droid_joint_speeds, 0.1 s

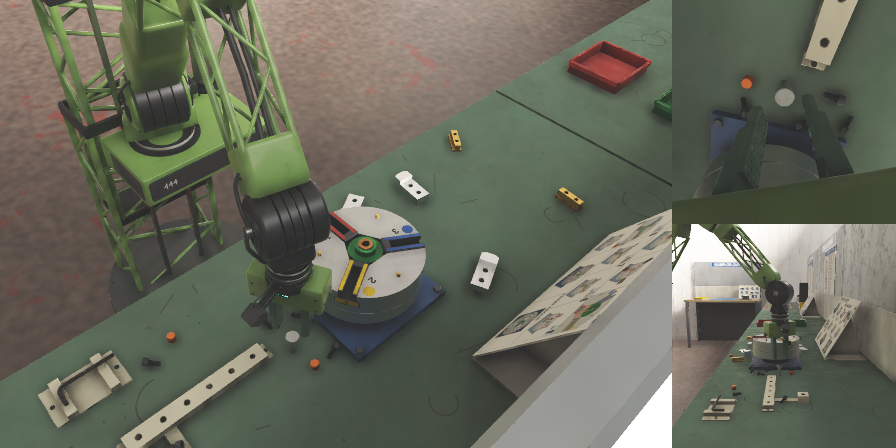R joints 14 30 108 0 42 46, 767 -171 65, 0 1 -100, -87 -50 0, 36. Torso joints 567. Base. Camera 1188 -485 838, -50 48 -72, 67 74 2

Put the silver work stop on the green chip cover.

[0.00, 0.04, 0.04, 0.00, -0.07, 0.00, 0.65, -0.002, 0.000, 0.000, 0.00]
